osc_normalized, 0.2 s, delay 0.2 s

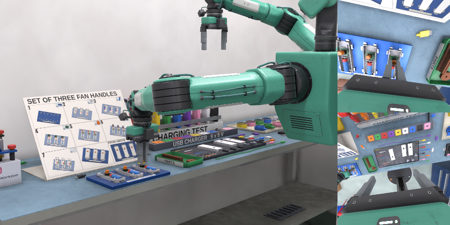R 536 36 1236, 0 0 -100, 0 -100 0, 110. L 467 480 848, 0 0 -100, 0 -100 0, 11. Base. Camera -766 1495 1255, 73 -67 -15, -68 -73 0

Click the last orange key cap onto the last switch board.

[0.000, 0.000, 0.000, 0.000, 0.000, 0.000, -1.00, 0.002, 0.002, -0.017, 0.000, 0.000, 0.000, 1.00, 0.000, 0.000, 0.000]
